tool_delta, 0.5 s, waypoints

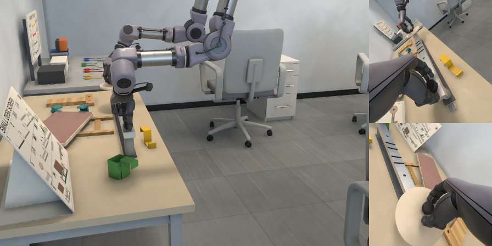R -330 439 1820, 1 100 0, -65 1 -76, 43, tips 15 18 124, 23 75 125, 5 76 125, -11 40 65, -27 37 58. L -198 467 1296, 2 100 -1, 24 -1 -97, 43, tips 15 -18 124, 23 -76 126, 5 -76 125, -11 -41 64, -27 -38 58. Base. Camera 1336, 0 34 94, 100 1 0

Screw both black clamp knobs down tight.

R500501499501500375499t500501500i500500500m500500500r500500501l500500501 L498496500503500363499t500499500i500500500m500500500r500500501l500500501
